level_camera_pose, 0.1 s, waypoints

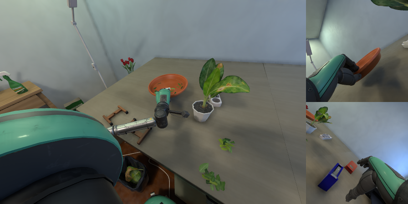R 549 290 -160, 23 84 49, 21 -54 82, 96, tips 15 -12 123, 21 106 124, 4 106 125, -13 107 122, -28 104 102. L 33 382 493, 11 65 75, -10 76 -64, 0, tips 16 -41 124, 21 -54 126, 3 -52 126, -12 -58 120, -27 -55 109. Base. Head 43 31. Camera 1232, -9 64 76, 99 14 0
R637572210523584549521446582096t500500500i500500500m500500500r500500500l500500500 L508595373511565575490576436000t500500500i500500500m500500500r500500500l500500500 B500500500 E500500

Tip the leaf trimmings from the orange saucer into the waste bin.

R637573210523584549521447582096 L508595373511565575491576435000t504461477i497525487m502513493r500502499l500502499 B498501503 E499500
